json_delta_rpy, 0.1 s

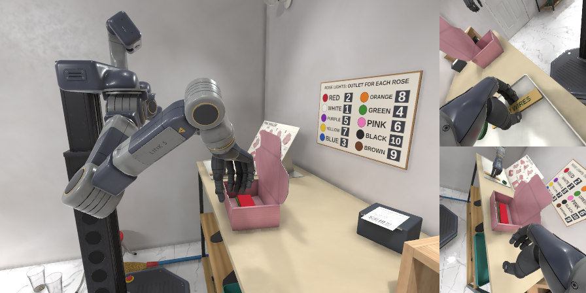R 334 -471 201, 0 0 -100, 64 77 0, 42, tips 15 18 124, 21 75 126, 4 75 126, -12 76 121, -27 77 109. L 464 196 20, 0 0 -100, 9 100 0, 22, tips 15 -25 124, 24 -62 125, 6 -62 126, -10 -41 60, -21 -40 54. Base. Camera 220 -948 414, 20 96 -21, 98 -21 -2

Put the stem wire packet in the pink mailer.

{"left": {"position": {"x": 0.1, "y": 0.3, "z": 5.6}, "grip": 0.07}}
